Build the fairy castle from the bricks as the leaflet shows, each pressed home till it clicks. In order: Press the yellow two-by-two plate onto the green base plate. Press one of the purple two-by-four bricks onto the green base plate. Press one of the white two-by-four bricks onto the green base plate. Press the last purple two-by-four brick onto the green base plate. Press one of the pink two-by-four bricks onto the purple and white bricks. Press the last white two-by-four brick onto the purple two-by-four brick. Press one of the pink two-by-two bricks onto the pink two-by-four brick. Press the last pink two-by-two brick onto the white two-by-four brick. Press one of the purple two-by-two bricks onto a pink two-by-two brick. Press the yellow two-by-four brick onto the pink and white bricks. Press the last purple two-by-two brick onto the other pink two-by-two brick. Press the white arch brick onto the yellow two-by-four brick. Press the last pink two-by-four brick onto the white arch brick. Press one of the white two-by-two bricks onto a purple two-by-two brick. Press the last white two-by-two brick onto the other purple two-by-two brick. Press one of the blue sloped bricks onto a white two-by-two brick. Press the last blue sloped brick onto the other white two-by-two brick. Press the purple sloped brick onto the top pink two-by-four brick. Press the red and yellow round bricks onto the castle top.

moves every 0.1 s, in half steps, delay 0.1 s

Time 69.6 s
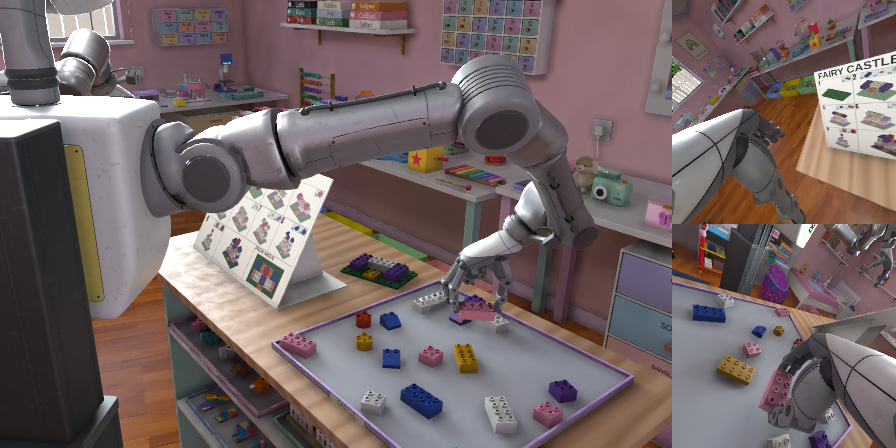C521 R561635504500600499401500516057t513515634i526588635m507588635r489547560e547532449 L381578583500600500490500401104t509510633i525388635m506387635r489387631e291549556

R445492602503518500500t504546485e510540523
R445494602501518502500t504546485e509544528
R446494601500516500500t504546485
R446494601502516499500t504546485
R446494601503518500500t504546485
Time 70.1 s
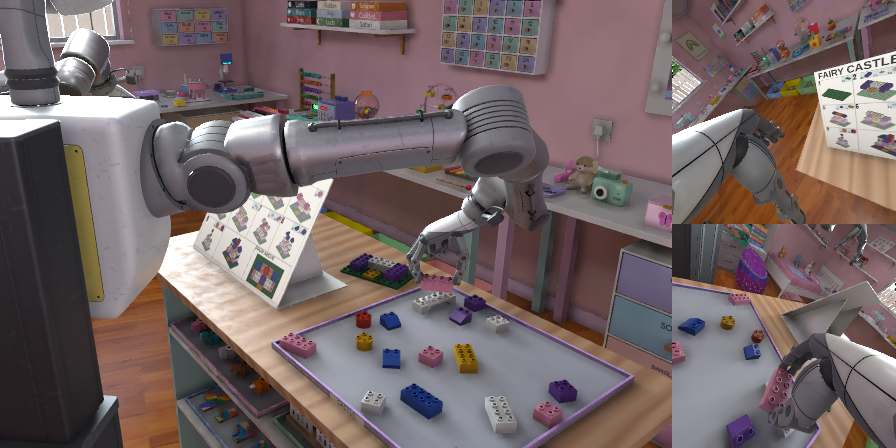C521 R548634531500600499405501531057t513515634i526588635m507588635r489547560e550543455 L381578583500600500490500401104t509510633i525388635m506387635r489387631e291549556

R445494602503518500500t504546485
R446494601503518500500t504546485
R446492601502518499500t504546485
R445494600500516500500t504546485
R445496602501516502500t504546485
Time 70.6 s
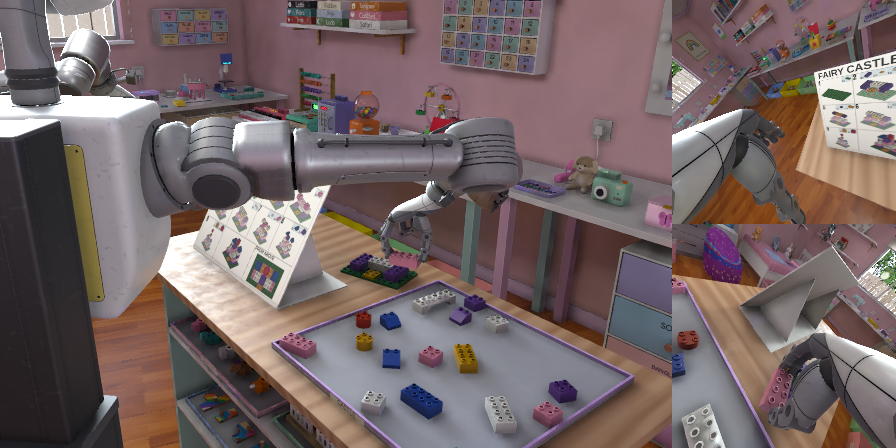C521 R534633559500600499411500545057t513515634i526588635m507588635r489547560e550555468 L381578583500600500490500401104t509510633i525388635m506387635r489387631e291549556

R448502600503516500500t504546485
R449508594502516499500t504546485
R455514579502514499500t504546485
R464518562502512499500t504546485
R477516540502508499500t504546485
